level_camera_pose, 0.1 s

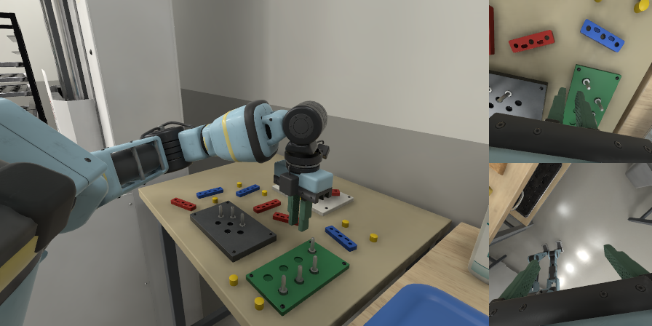R 102 91 -374, 0 100 0, 1 0 -100, 110. L 106 318 481, -1 100 -1, 59 0 -81, 17. Base. Camera 388, -1 36 93, 100 2 0
R525523157500600500501500400110 L527580370499600499559500419017 B500500500

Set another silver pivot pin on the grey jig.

R525523156500600500501500400110 L533580366499600500559500419017
